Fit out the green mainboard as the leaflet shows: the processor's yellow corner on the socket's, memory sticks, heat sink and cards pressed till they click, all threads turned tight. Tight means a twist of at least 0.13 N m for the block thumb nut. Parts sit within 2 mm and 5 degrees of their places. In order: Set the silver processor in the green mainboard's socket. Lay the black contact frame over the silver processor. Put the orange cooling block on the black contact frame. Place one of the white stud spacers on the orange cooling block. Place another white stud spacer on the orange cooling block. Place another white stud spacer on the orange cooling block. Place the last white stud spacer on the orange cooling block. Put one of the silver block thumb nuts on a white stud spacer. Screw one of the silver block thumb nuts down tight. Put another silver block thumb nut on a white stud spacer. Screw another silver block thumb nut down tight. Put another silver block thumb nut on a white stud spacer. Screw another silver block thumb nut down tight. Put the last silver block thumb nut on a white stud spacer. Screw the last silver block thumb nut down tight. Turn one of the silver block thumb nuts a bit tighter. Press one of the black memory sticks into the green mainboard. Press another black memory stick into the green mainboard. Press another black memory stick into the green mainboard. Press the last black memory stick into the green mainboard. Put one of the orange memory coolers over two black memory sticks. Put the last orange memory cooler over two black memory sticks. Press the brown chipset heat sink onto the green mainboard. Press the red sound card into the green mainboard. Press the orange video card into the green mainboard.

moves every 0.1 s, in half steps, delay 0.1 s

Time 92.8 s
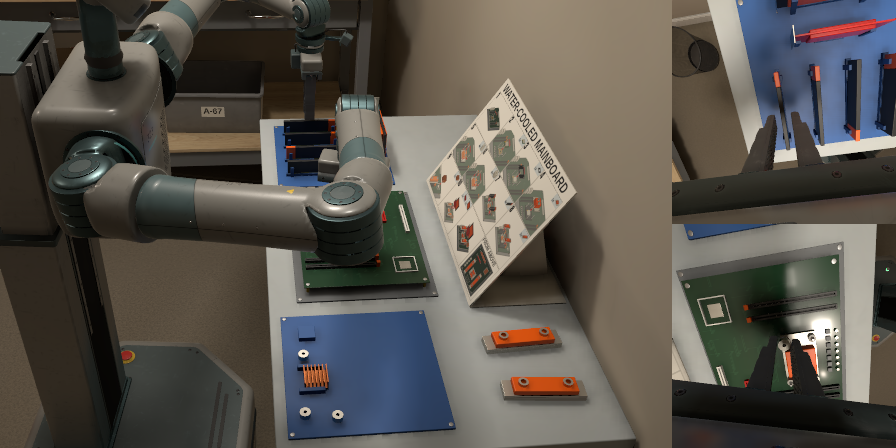C538 R512742546500600500402500519021e505670462 L490741661500600500509500400023e429679721

hold
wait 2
R497500499500546500491
R497500499500592500500
R497498499500626500500e498484501
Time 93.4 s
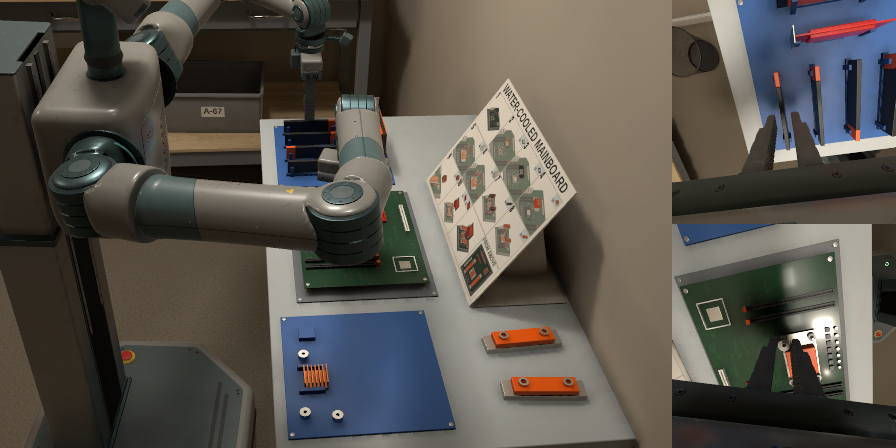C538 R512742546500600500405500532017e505670462 L490741661500600500509500400023e429679721

R497498499500634500500
R497498499499636498500
R497498499500638500493e498482505
R497498499500638500500
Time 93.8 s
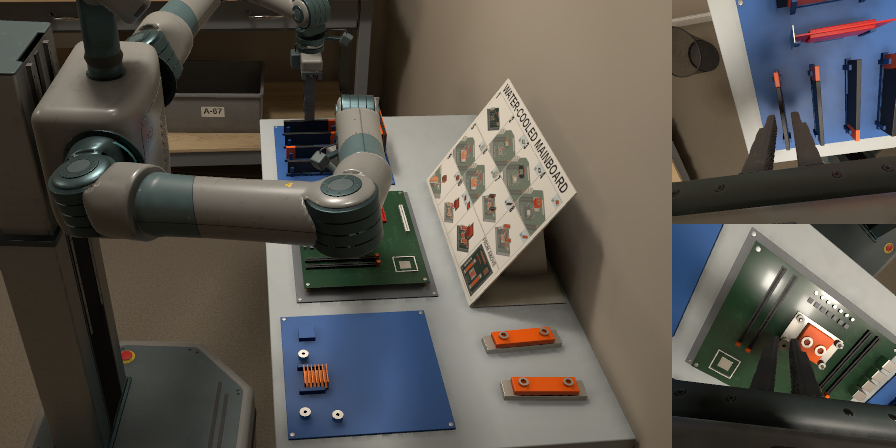C538 R512742546500600500458500591017e504667462 L490741661500600500509500400023e429679721

R497498499500636500504
R497498499500636500500e496480502
R497498499500636500500
R497498499500636500500
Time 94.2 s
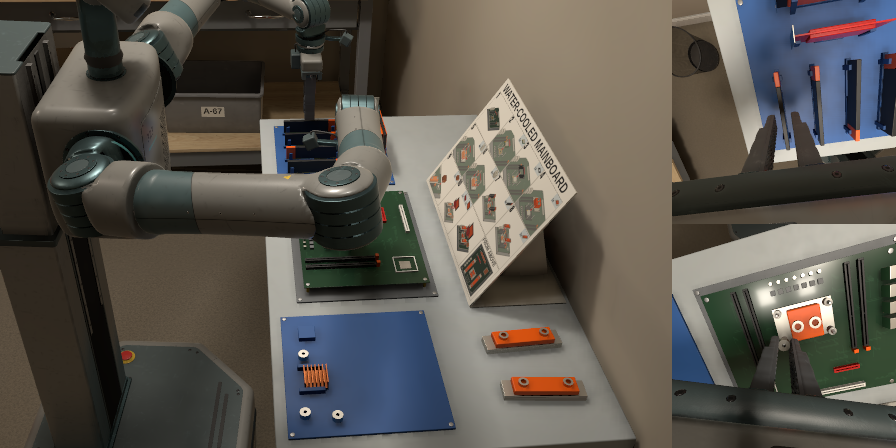C538 R512742546500600500539500592017e504663463 L490742661500600500509500400023e429679721

R497498499500636500500e496478506
R497498499500638500500
R497498499500638500500
R497498499500636500500
